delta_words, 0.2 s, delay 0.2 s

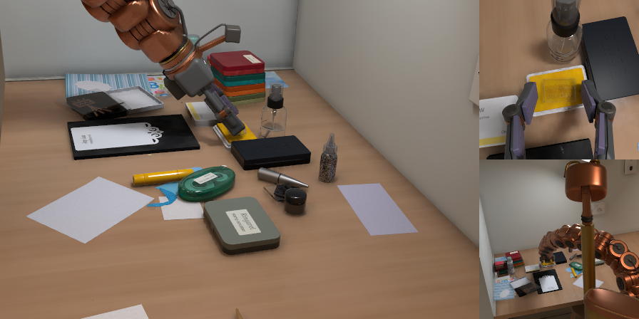R 11 448 1045, 63 77 11, 17 -1 -99, 55. Camera 1236, 2 45 89, 100 -5 0

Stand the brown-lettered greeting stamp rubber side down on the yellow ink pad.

R left 4 up 8 near 1 open 3
